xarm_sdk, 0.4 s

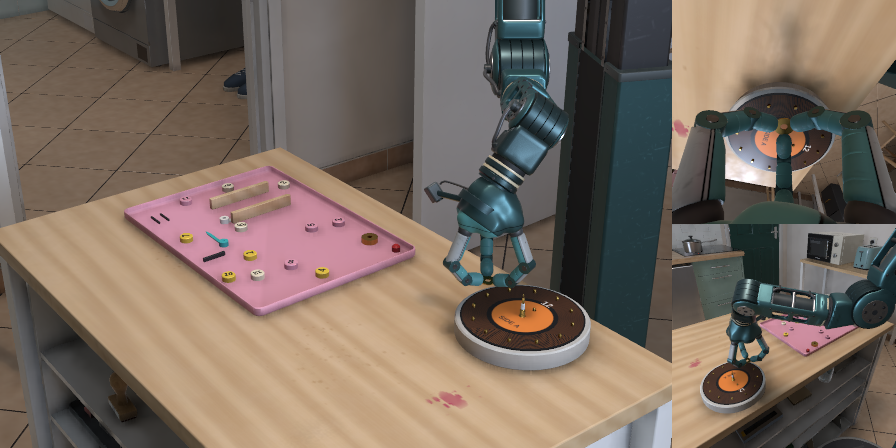R 239 409 63, 0 0 -100, -96 -26 0, 18, tips 0 -17 136, 15 9 136, -15 9 136. Base. Camera 684 1746 860, -15 -88 -45, -98 18 -2
arm.set_servo_cartesian([238.8, 409.0, 62.9, 180.0, 0.1, -74.7])
arm.set_gripper_position(102)
arm.move_thumb(0.0, -16.8, 135.9)
arm.move_index(14.9, 8.6, 136.3)
arm.move_middle(-15.2, 8.8, 136.5)
base.move(0.0, 0.0, 0.0)

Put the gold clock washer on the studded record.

arm.set_servo_cartesian([201.1, 457.2, 67.5, 180.0, 0.1, -69.4])
arm.set_gripper_position(16)
arm.move_thumb(0.0, -14.3, 134.9)
arm.move_index(10.2, 5.8, 133.9)
arm.move_middle(-11.3, 5.9, 133.8)
